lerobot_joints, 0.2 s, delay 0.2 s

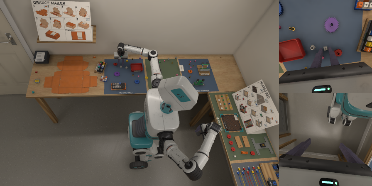R joints -11 136 45 120 -38 86 -128, 303 -217 1064, 0 0 -100, 0 100 0, 128. L joints 103 87 80 74 -91 -88 -73, -226 670 830, 1 0 -100, -100 4 -1, 27. Torso joints 275. Base. Camera -298 -581 2394, 13 50 -86, 99 -9 10
{"right_j1.pos": -10.8, "right_j2.pos": 136.1, "right_j3.pos": 44.5, "right_j4.pos": 120.3, "right_j5.pos": -38.3, "right_j6.pos": 86.4, "right_j7.pos": -127.9, "right_grip.pos": 100, "left_j1.pos": 103.2, "left_j2.pos": 86.5, "left_j3.pos": 80.0, "left_j4.pos": 74.1, "left_j5.pos": -91.5, "left_j6.pos": -87.5, "left_j7.pos": -72.7, "left_grip.pos": 21, "t1.pos": 275.0, "forward.pos": 0.0, "left.pos": 0.0, "turn_left.pos": 0.0}

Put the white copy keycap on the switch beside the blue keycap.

{"right_j1.pos": -10.8, "right_j2.pos": 136.1, "right_j3.pos": 44.6, "right_j4.pos": 120.4, "right_j5.pos": -38.2, "right_j6.pos": 86.3, "right_j7.pos": -127.9, "right_grip.pos": 100, "left_j1.pos": 104.9, "left_j2.pos": 86.7, "left_j3.pos": 82.1, "left_j4.pos": 74.2, "left_j5.pos": -92.7, "left_j6.pos": -83.9, "left_j7.pos": -72.8, "left_grip.pos": 21, "t1.pos": 275.0, "forward.pos": 0.0, "left.pos": 0.0, "turn_left.pos": 0.0}
